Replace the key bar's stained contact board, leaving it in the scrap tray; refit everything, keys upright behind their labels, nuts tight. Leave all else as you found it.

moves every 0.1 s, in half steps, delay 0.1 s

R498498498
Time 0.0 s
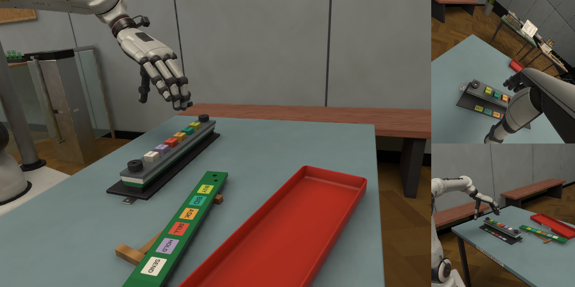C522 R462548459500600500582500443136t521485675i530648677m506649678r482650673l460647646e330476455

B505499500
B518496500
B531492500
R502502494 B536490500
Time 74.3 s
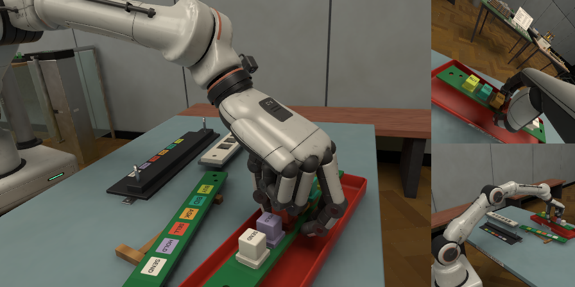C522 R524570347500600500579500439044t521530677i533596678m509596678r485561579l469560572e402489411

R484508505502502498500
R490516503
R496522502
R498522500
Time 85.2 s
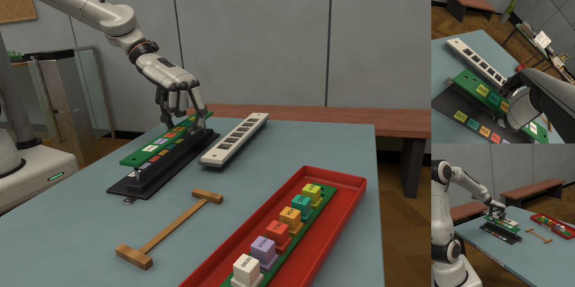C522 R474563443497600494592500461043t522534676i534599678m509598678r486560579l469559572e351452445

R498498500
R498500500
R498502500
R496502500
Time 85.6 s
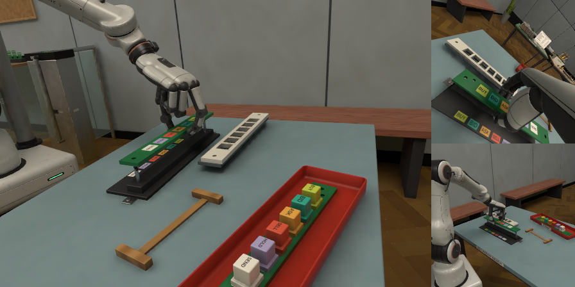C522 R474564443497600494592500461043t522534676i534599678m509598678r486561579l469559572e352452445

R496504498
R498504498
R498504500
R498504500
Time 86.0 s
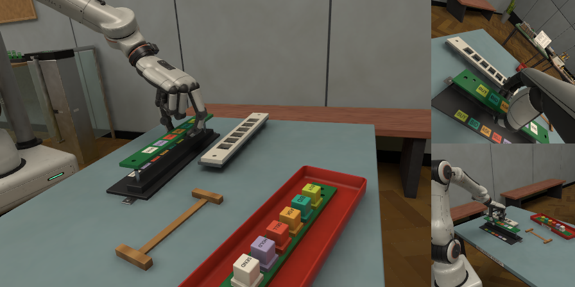C522 R474565443497600494592500461043t522534676i534599678m509598678r486561579l469559572e352452445

hold
R498500498
R498500498
hold
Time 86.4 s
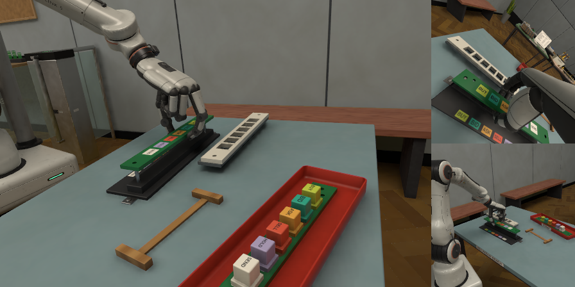C522 R474566443497600494592500461043t522534676i534599678m509598678r486561579l469559572e353452445

hold
hold
R498500500
R498504500
R498508500
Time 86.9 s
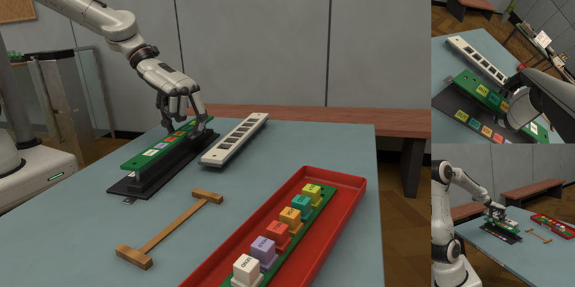C522 R474567443497600494592500461043t522534676i534599678m509598678r486561579l469559572e353453445

R498508500
R498504498
R498500498
R498498500
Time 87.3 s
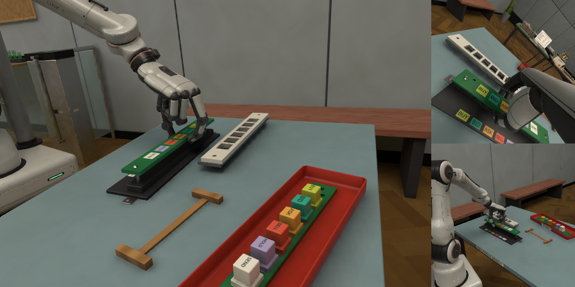C522 R474569443497600494592500461043t521534676i534599678m509598678r486561579l469559572e354453445

R498500502
R496500500
hold
R498498498
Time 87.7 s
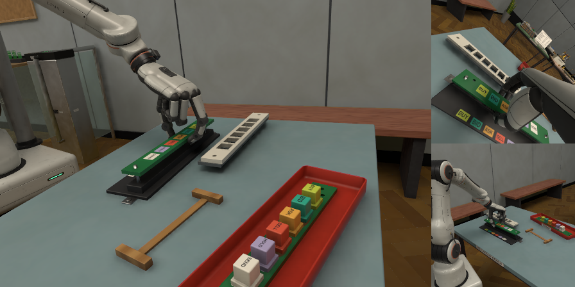C522 R474569443497600494592500461043t521534676i534599678m509598678r486561579l469559572e354453445

R498500496
R498504498
R498508500
R498508500
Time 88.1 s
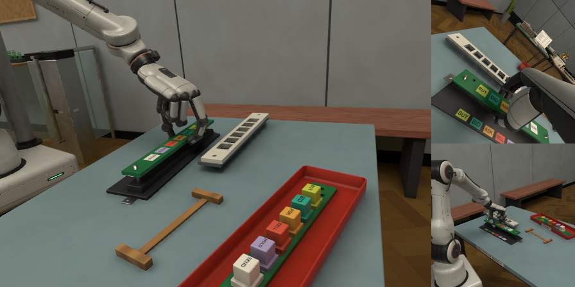C522 R474570443497600494592500461043t521534676i534598678m509598678r486561579l469559572e355453446

R498508500
R498508500
R498508500
R498508498
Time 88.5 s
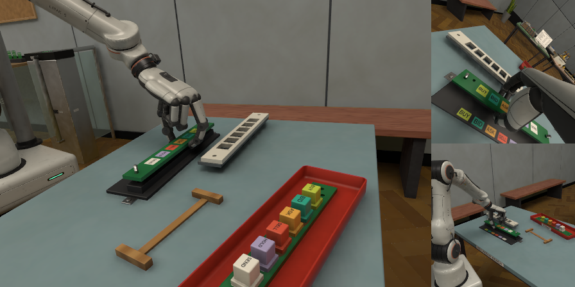C522 R474573443497600494592500461043t521534676i534598678m509598678r486561579l469559572e356453446

R498508498t500514497i499494499m500492497
R498508500t500502500i500499500m500499500
R498508500t500499500i500501500m500501500
Rt500499500i500502500m500501500
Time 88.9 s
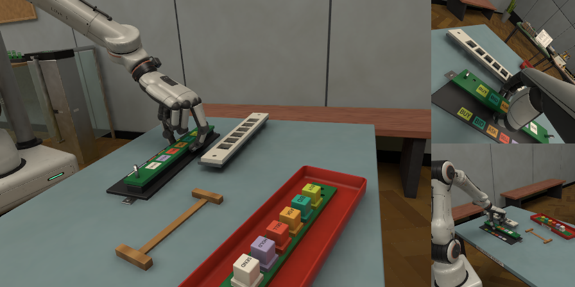C522 R474575443497600494592500461045t521533677i534599678m509599678r486561579l469559572e357453446

Rt500499500i500502500m500502500
Rt500498500i500503500m500503500
Rt500493500i500507500m500509500r500499502l501498503
Rr500499505l500498505
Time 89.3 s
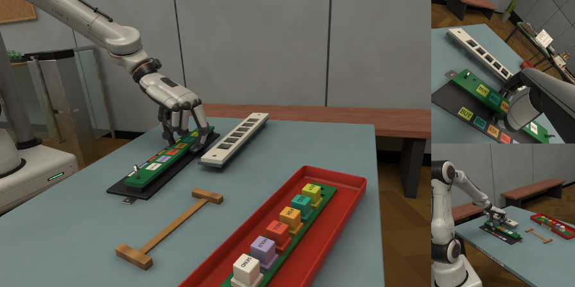C522 R474575443497600494592500461056t521528677i534605678m509605678r486560580l469558573e358453446

Rm500505500r500495507l501497509
Rr500498509
R498490498r500499506l500500505
R498476498r500501505l500500502
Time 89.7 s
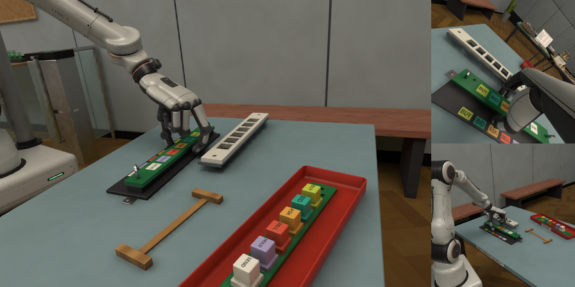C522 R474575443497600494592500461062t521525676i534608678m509608678r486557589l469556581e357453446

R504460500r500500503l500500502
R516448505r500500503
R539448511502500498500r500500502l501500502
R569464518504500498500
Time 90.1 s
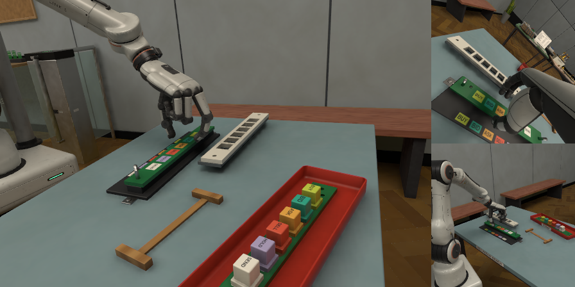C522 R481564445498600495592500461062t521524676i534608678m509608678r486557593l469556584e356453446

R591482522504502498500t500497500i500504500m500503500r500500501l501499501
R599494524504502498500
R597500524506502496500
R593506524
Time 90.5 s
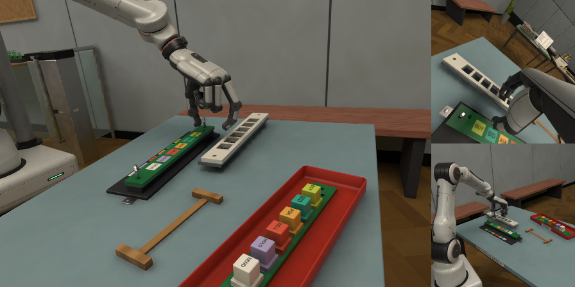C522 R500563450498600498591501460068t521522676i534611678m509611678r486557594l470555584e373459448

R577510519504502494500
R553516513
R528518506
R510512501
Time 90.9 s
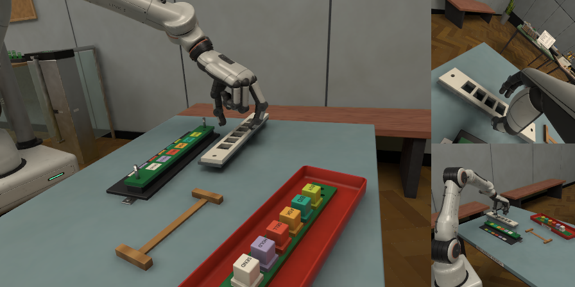C522 R513567453499600500591501459068t521522676i534611678m509611678r486557594l470555584e385465450

R500506500
hold
hold
hold
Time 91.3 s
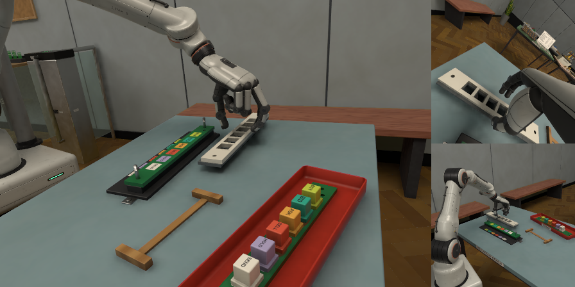C522 R513568453500600500591500459068t521522676i534611678m509611678r486557594l470555584e385465450

R498510498500502500500
R498520496500504500500t500504500i500497500m500497500
R498524498t500506500i500495500m500495500
R498518500m500495500
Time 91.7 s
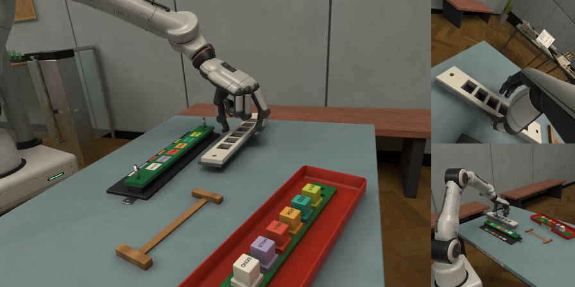C522 R513572453500600500590500457063t521525676i534609678m509609678r486557594l470555584e386466450

R496512500t500504500i500495500m500495500
Rt500504500i500495500m500495500
R498502498m500495500
Rt500499500i500496500m500495500
